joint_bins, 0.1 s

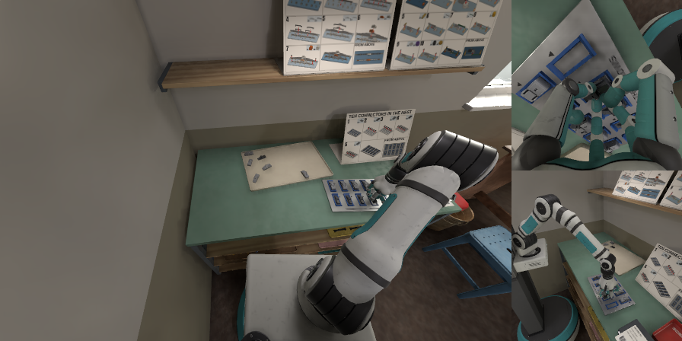R joints 44 44 90 0 46 -136, 483 -414 39, -1 0 -100, -3 100 0, 12, tips 0 -15 146, 25 -8 108, 8 11 147, -8 11 146, -25 -9 108. Torso joints 652. Base. Camera 19 185 794, 64 1 -77, 1 -100 0

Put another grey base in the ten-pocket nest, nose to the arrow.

128 129 128 128 127 128 0 128 128 128 128 128 128 128 128 128 128 128 128 128 128 128 128 128 128 128
